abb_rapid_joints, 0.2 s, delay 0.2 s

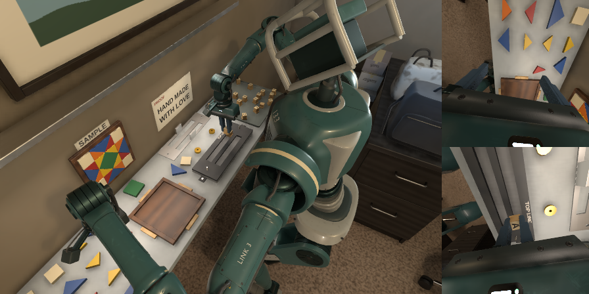R joints 106 32 -113 116 -77 72 -12, 358 -101 73, -11 0 -99, 99 0 -11, 17. L joints 92 95 -80 109 -86 101 -84, 335 484 164, 1 0 -100, 99 -16 1, 110. Torso joints 334. Base. Camera -19 585 802, 35 -59 -73, -87 -50 -1
T_ROB_R: MoveAbsJ [105.6,32.0,-113.3,116.0,-77.5,72.2,-11.8], vmax, fine, tool0;
T_ROB_R: g_MoveTo 17.0;
T_ROB_L: MoveAbsJ [92.4,94.7,-80.5,109.2,-86.5,100.8,-84.4], vmax, fine, tool0;
T_ROB_L: g_MoveTo 110.0;
Set_torso [334.2];
Set_base [0.0,0.0,0.0];

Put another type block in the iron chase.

T_ROB_R: MoveAbsJ [104.4,31.6,-114.1,115.6,-78.7,71.5,-11.7], vmax, fine, tool0;
T_ROB_R: g_MoveTo 9.0;
